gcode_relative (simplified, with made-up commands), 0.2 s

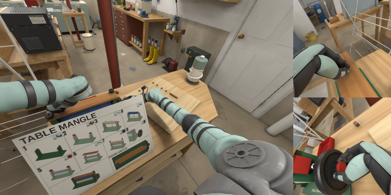R 612 -204 73, -6 99 -9, 87 1 -49, 22, tips 9 20 104, 17 53 104, 3 57 105. L 604 81 181, 46 0 -89, 1 -100 0, 0, tips 12 -35 104, 18 -42 105, 4 -39 102. Base. Head -31 37. Camera 141 -47 599, 59 -41 -70, -52 -85 7

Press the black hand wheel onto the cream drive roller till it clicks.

T1 G91 G1 X0.4 Y-3.3 Z0.1 A0.0 B0.0 C0.0 S7.2
